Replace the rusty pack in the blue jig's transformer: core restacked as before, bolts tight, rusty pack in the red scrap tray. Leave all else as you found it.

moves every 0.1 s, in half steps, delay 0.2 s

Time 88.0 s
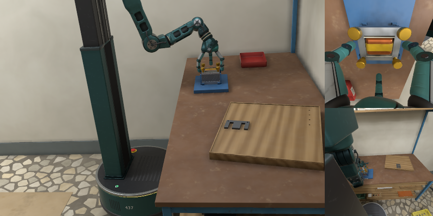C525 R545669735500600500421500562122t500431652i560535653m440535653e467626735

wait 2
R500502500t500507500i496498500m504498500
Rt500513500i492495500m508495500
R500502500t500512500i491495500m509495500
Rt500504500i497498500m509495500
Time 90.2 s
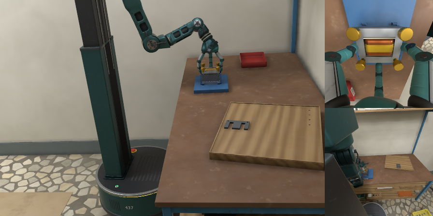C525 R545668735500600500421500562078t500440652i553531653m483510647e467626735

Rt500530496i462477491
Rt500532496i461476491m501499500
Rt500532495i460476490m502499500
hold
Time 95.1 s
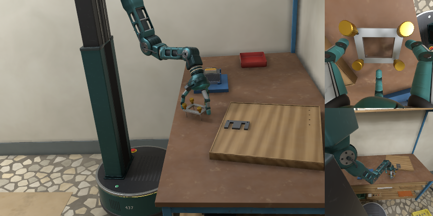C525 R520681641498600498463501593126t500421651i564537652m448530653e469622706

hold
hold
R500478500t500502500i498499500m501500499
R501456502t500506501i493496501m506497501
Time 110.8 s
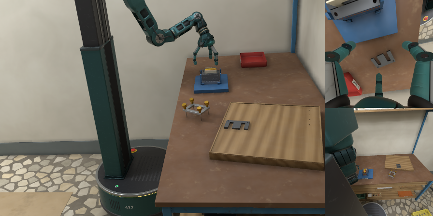C525 R543665759500600501446499584122t500431653i560535653m440535653e476622745

R498492403498550501500
R499500404498550501500
R499504409498550501500
R500506420500546500500
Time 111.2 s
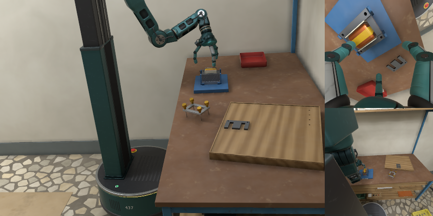C525 R543661738500600501480499598122t500431653i560535653m440535653e478622739

R499506440500536500500
R499504462498526501500
R500500482
hold
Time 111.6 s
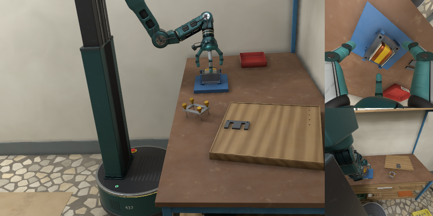C525 R543662723500600501511499599122t500431653i560535653m440535653e481621734

R500500500
R500500500500500500500
hold
R500500500
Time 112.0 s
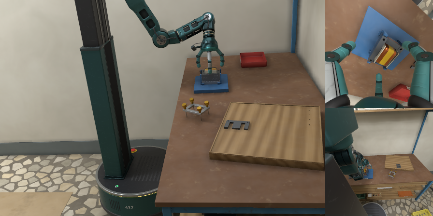C525 R543662721500600500514500599122t500431653i560535653m440535653e481621734

hold
hold
R500512500
R500526500
R500534500
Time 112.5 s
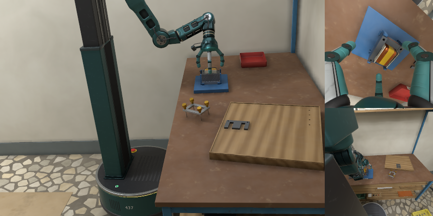C525 R543663721500600500514500599122t500431653i560535653m440535653e481621734

R500536500
R499530498
R499522498
hold
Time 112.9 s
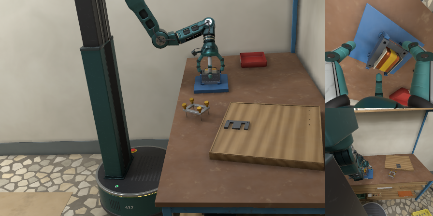C525 R543670721500600500514500599122t500431653i560535653m440535653e480621734

hold
R500500500
hold
Rt500505500i499499500m501499500
R500502500t500510500i494497500m506496500
Rt500513500i491495500m509495500
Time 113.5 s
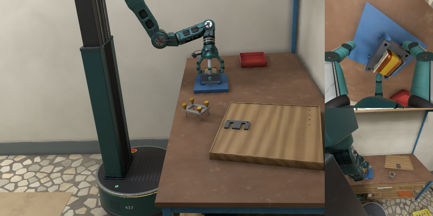C525 R543672721500600500514500599121t500432653i560535653m440535653e479622734

R500502500t500508500i491495500m509495500
Rt500504500i501501500m499501500
Rt500492500i499499500m502499500
R500500500t500495500i494496500m507496500
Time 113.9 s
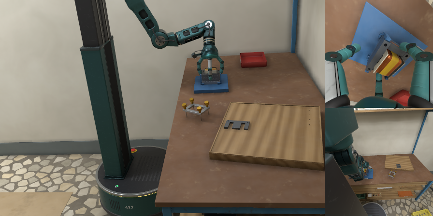C525 R543672721500600500514500599106t500443653i555532653m445532653e479622734

Rt500501500i488493500m512493500
R499500498t500506500i487493500m513493500
R499500489
R497500481
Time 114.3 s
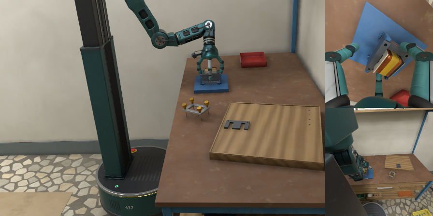C525 R543672721500600500514500599105t500442653i554531653m446531652e479622734

R495500478
R496500479
hold
hold
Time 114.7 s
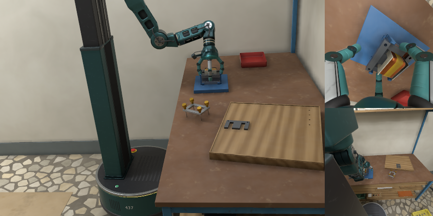C525 R542672717500600501514500599104t500444653i554531653m446531652e479622733

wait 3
R500498500t500499500i490494500m510494500
Rt500494500i496498501m504498501
Rt500489499i504502500m496502500
R500498500t500489500i506503500m494503500
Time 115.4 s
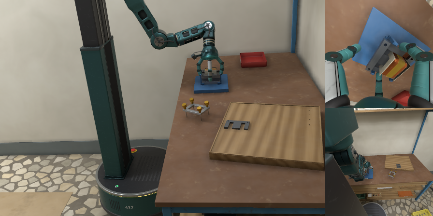C525 R542672717500600500514500599104t500443653i554531653m446531652e479622732

Ri506504500m494504500
hold
Rt500499500i501501500m499501500
hold
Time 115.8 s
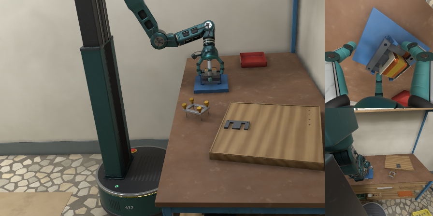C525 R542672717500600500514500599122t500431653i560535653m440535653e479622732

R500498500
R500484500
R500468496
R497464477
R494472456500502500500
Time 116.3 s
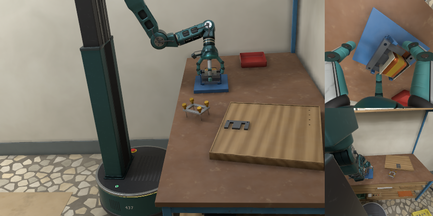C525 R542670717500600500514500599122t500431653i560535653m440535653e479622732

R493490454
R493504463
R496508479498500501500
hold
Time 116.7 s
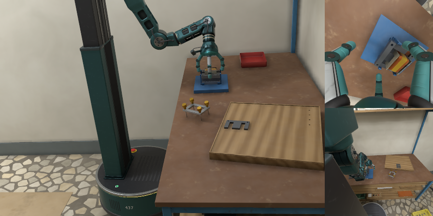C525 R541665709500600501515499599122t500431653i560535653m440535653e479622729

hold
hold
hold
R500510500
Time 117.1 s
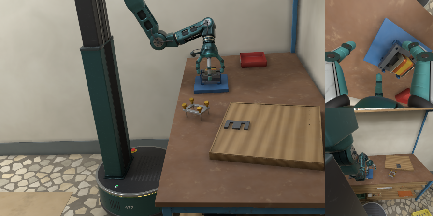C525 R541666707500600500515500599122t500431653i560535653m440535653e479622729

R501520502
R499522503
R500518500
R500510500
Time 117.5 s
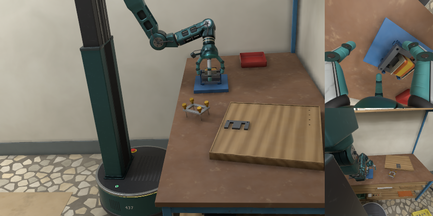C525 R541669707500600500515500599122t500431653i560535653m440535653e478622729

hold
hold
R500500500t500503500i499499500m502499500
R500502500t500509500i494496500m507496500
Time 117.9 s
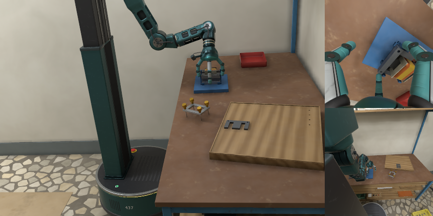C525 R541670707500600500515500599122t500431653i560535653m440535653e478622729

Rt500512500i491495500m510494500
Ri491495500m510494500
Rt500505500i501501500m499500500
R500500500t500495500i499499500m501499500
Rt500495500i494496500m506496500
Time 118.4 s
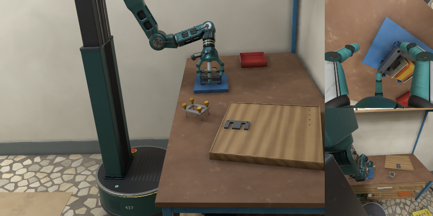C525 R541671707500600500515500599105t500443653i555532653m446531652e478622729

R500498500t500501500i487493500m512493500
R499488494t500507500i483490500m517490500
R499478485t500507500
R507486465
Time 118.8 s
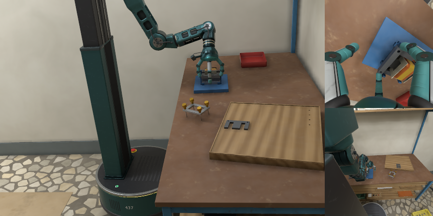C525 R540671707500600500515500599106t500441653i554531652m446531652e478622729

R518502446
R527526433
R530546427
R531554424499498498500
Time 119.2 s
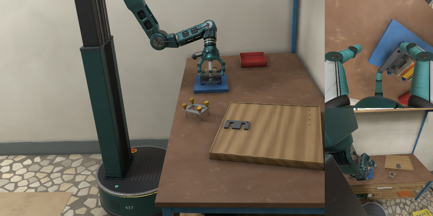C525 R543669699500600500515500599102t500446653i554531652m447531653e482620725

R530554427
R525550438
R520544452
R512536471
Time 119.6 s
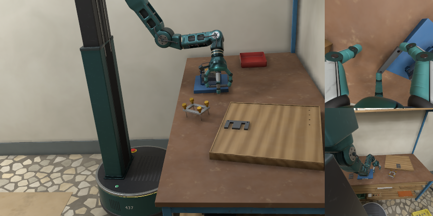C525 R549681683500600500514500599102t500446653i554531652m447531653e490615718

R506528490
R502516499
R500504500500500500500
hold
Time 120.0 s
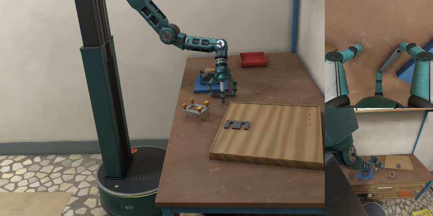C525 R552688678500600500514500599102t500446653i554531652m447531653e494612715

R500500500
hold
hold
hold
hold
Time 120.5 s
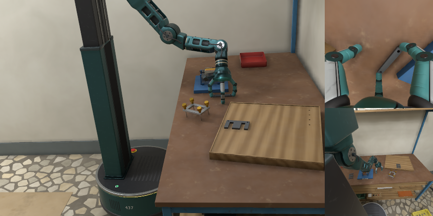C525 R551688678500600500514500599102t500446653i554531652m447531653e494612715

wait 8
Ri485491500m515492500
R500498500t500495501i491495501m508495501
Rt500489500i501500501m499501501
Rt500486499i506503500m494504500
Ri506503500m493504500
Ri505503499m494504499
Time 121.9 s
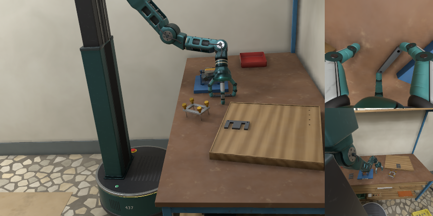C525 R551688678500600500514500599112t500436653i556532653m445532653e494612715

Rt500498500i502501499m498501499
hold
R500496500
R497480504
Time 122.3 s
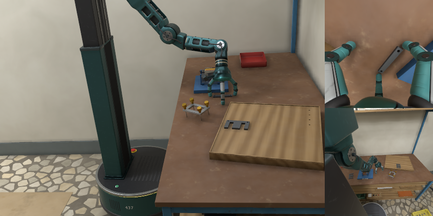C525 R551688678500600500514500599122t500431652i560535652m440535652e494612715

R495464512
R487454536
R479450560
R472448574
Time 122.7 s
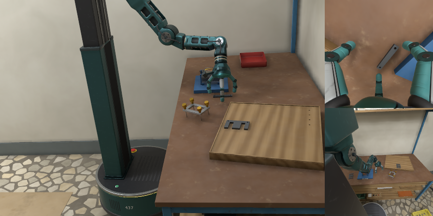C525 R550681681500600500514500599122t500430652i560535652m440535652e490615718

R471446580
R471448580
R472456574
R478472563
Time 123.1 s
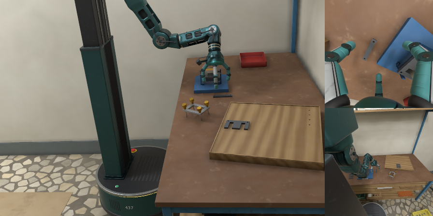C525 R544670697501600499514500599122t500430652i560535652m440535652e482620726

R483488547
R490498525
hold
hold
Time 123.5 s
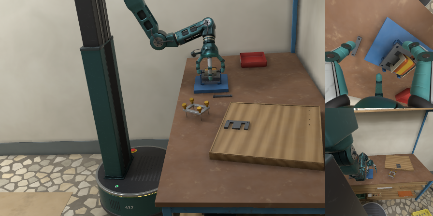C525 R541666707500600500514500599122t500430652i560535652m440535652e478622729

hold
hold
R501514502
R501530502
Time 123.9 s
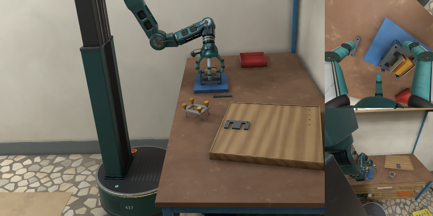C525 R541666707500600500514500599122t500430652i560535652m440535652e478622729

R500534500
R500528500
R500516500
hold
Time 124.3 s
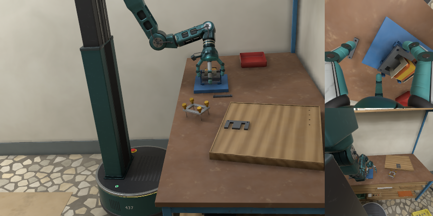C525 R541672707500600500514500599122t500430652i560535652m440535652e478622729

hold
Rt500505500i496498500m503498500
R500502500t500510500i492495500m508495500
Rt500513500i488493500m511494500
Rt500509500i494497500m505497500
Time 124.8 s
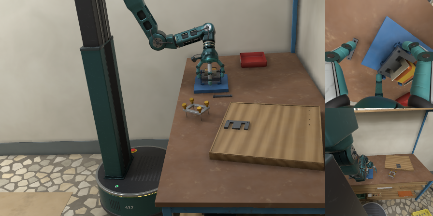C525 R541673707500600500514500599114t500435652i557533652m443533652e477622729

Ri500500501m500500501
Rt500493500i495497501m504497501
Rt500496501i490494501m510494501
Rt500501501i485491500m515492500
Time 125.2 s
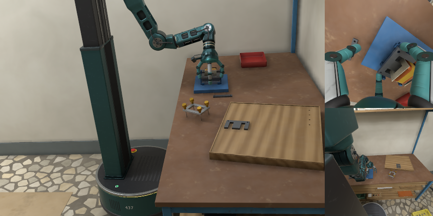C525 R541673707500600500514500599106t500442653i555532652m445532652e477622729

hold
R500498500t500504500
R500498496
R500498491i486492500
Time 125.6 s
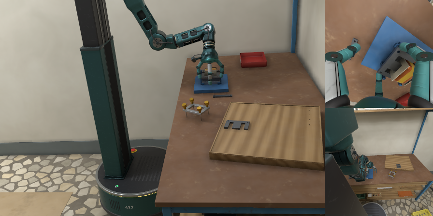C525 R541673707500600500514500599104t500443653i554531652m447531653e477622729

R498498487
R499498489
R499500494
R499500498
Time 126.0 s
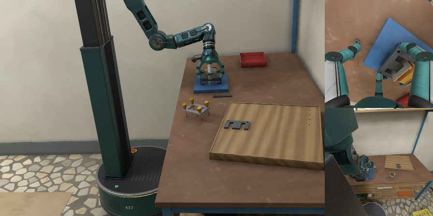C525 R541673705500600500514500599103t500444653i554531652m446531653e477622729

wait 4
R500498500t500499500
R500496500t500496500i492495501m508496501
Rt500491500i500500501m499500501
Rt500489499i505503500m495503500
Rm495503499
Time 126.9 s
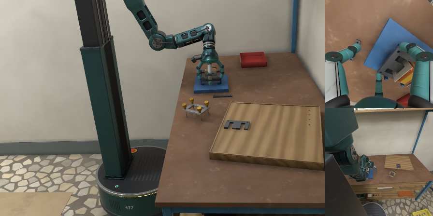C525 R540673705500600500514500599105t500442653i554531653m446531653e477622729

Ri505503499m495503499
Ri502501500m498501500
hold
hold
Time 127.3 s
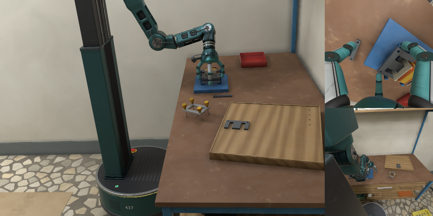C525 R541673705500600500514500599120t500432652i560534652m440534653e477622729

R500502509
R502502517500502500500
R500502513
hold
hold
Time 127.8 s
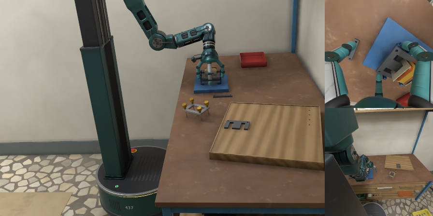C525 R541673707500600500515500599120t500432652i559534653m441534653e478622729

hold
Rt500507500i496498500m504498500
R501502502t500513500i491495500m509495500
Rt500512500i490494500m510494500
Ri490494500m499500500
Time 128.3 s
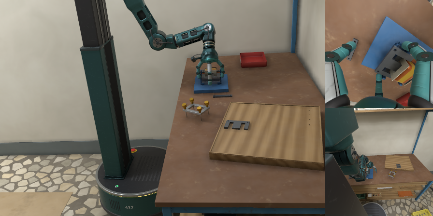C525 R541673707500600500515500599115t500436652i558533653m442533653e478622729

Rt500503500i501500500
Rt500502500
R502500499t500504500
Rt500497500i493496500m506496500
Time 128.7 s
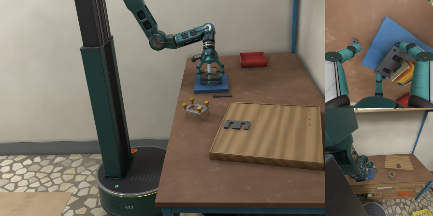C525 R541673708500600500514500599105t500445652i554531652m443533653e477622729

Rt500508500i477487499m521488500
Rt500522496i461478492m538478494
Rt500532493i452472485m548472487
Rt500523494
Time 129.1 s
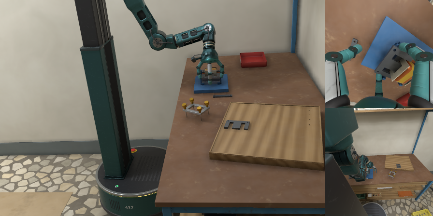C525 R541673708500600500514500599095t500455652i552530653m446531653e478622729

Rt500483503i491495500m511494500
Ri490494500m513492500
Ri488493500m515491499
Ri485491500m518490499
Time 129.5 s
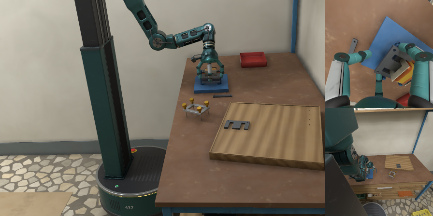C525 R541673707500600500514500599094t500457652i553531652m446531653e477622729

R500500496i483490499m519489498
R498500487i481489499m521488498
R496498484i479488498m523487497
R496498484i477487498m524486497
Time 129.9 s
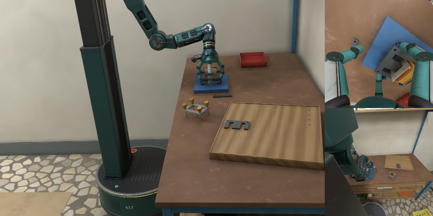C525 R541673706500600500514500599099t500450652i554531652m447531652e478622729

R497498486i475486497m526485496
R497498486i473485497m527484496
R497498486i471483496m529484495
R498498483i470482496m530483495
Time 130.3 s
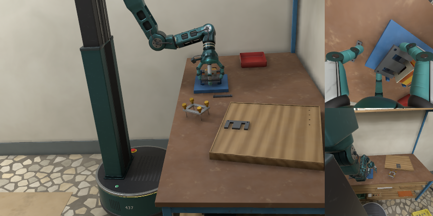C525 R540673703500600500515500599098t500450652i554531652m448530652e477622728

R498498483i468481495m532482494
R498498483i466480494m533481494
R495496478i464479493m535480493
R491496473500504500500i463478492m536479492
